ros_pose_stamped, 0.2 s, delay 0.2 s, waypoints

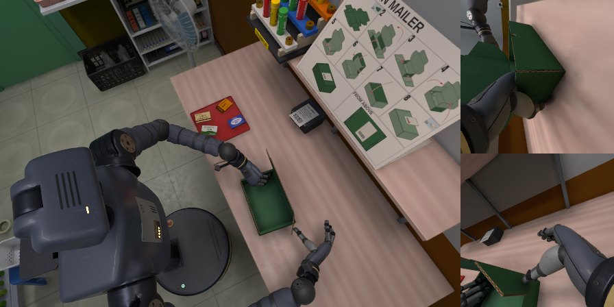R 601 -151 976, 11 88 -47, 99 -12 -1, 96, tips 15 -9 124, 21 106 124, 4 106 126, -13 107 122, -28 104 102. L 519 113 868, 65 0 -76, -1 100 -2, 4, tips 15 -33 124, 18 -52 124, 5 -52 125, -12 -53 121, -28 -53 110. Base. Camera 353 -185 1926, 6 40 -91, 95 -31 -7
right_pose: {position: {x: 0.6014, y: -0.1506, z: 0.9764}, orientation: {x: -0.643, y: -0.567, z: -0.384, w: 0.344}}
right_gripper: {position: 0.0960}
right_thumb: {thumb_x: 0.0145, thumb_y: -0.0087, thumb_z: 0.1241}
right_index: {index_x: 0.0211, index_y: 0.1060, index_z: 0.1241}
right_middle: {middle_x: 0.0036, middle_y: 0.1059, middle_z: 0.1255}
right_ring: {ring_x: -0.0127, ring_y: 0.1066, ring_z: 0.1216}
right_little: {little_x: -0.0284, little_y: 0.1040, little_z: 0.1025}
left_pose: {position: {x: 0.5191, y: 0.1135, z: 0.8685}, orientation: {x: -0.008, y: 0.938, z: -0.005, w: 0.347}}
left_gripper: {position: 0.0036}
left_thumb: {thumb_x: 0.0150, thumb_y: -0.0335, thumb_z: 0.1240}
left_index: {index_x: 0.0184, index_y: -0.0517, index_z: 0.1237}
left_middle: {middle_x: 0.0050, middle_y: -0.0524, middle_z: 0.1250}
left_ring: {ring_x: -0.0125, ring_y: -0.0533, ring_z: 0.1215}
left_little: {little_x: -0.0283, little_y: -0.0533, little_z: 0.1095}
base: {forward: 0.0000, left: 0.0000, turn_left: 0.000}

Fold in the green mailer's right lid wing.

right_pose: {position: {x: 0.5924, y: -0.1053, z: 0.9728}, orientation: {x: -0.642, y: -0.568, z: -0.382, w: 0.344}}
right_thumb: {thumb_x: 0.0152, thumb_y: -0.0148, thumb_z: 0.1220}
right_index: {index_x: 0.0210, index_y: 0.1050, index_z: 0.1243}
right_middle: {middle_x: 0.0036, middle_y: 0.1061, middle_z: 0.1255}
right_ring: {ring_x: -0.0126, ring_y: 0.1061, ring_z: 0.1217}
right_little: {little_x: -0.0285, little_y: 0.1041, little_z: 0.1026}
left_pose: {position: {x: 0.5191, y: 0.1149, z: 0.8515}, orientation: {x: -0.014, y: 0.931, z: 0.004, w: 0.366}}
left_gripper: {position: 0.0000}
left_thumb: {thumb_x: 0.0187, thumb_y: -0.0635, thumb_z: 0.1109}
left_index: {index_x: 0.0194, index_y: -0.0395, index_z: 0.1180}
left_middle: {middle_x: 0.0045, middle_y: -0.0447, middle_z: 0.1213}
left_ring: {ring_x: -0.0120, ring_y: -0.0506, ring_z: 0.1202}
left_little: {little_x: -0.0269, little_y: -0.0517, little_z: 0.1094}
base: {forward: 0.0005, left: 0.0000, turn_left: -0.001}
